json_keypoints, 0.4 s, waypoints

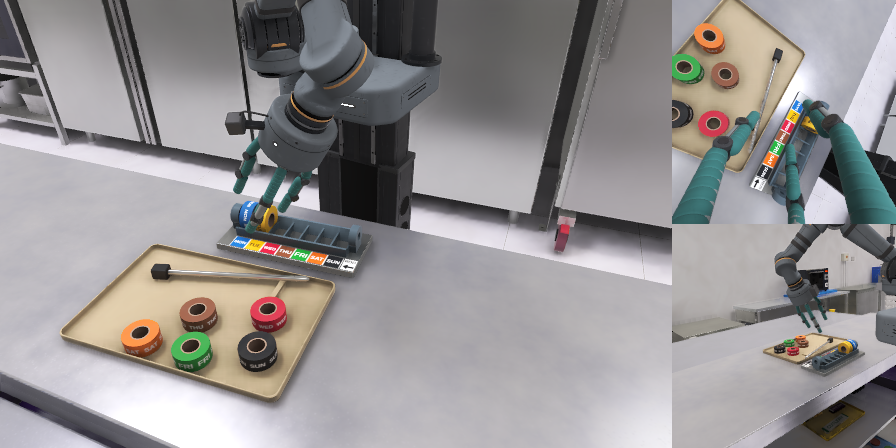R 479 130 148, 6 -51 -86, -5 -86 51, 77. Base. Camera 991 624 592, -68 -46 -57, -54 84 -3
{"arm": {"points": [471.3, 191.1, 251.5, 480.9, 171.9, 123.9, 476.1, 88.3, 173.0]}, "base": [0.0, 0.0, 0.000]}

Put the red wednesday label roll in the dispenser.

{"arm": {"points": [533.7, 174.5, 250.9, 544.7, 215.0, 128.5, 529.8, 119.2, 133.9]}}
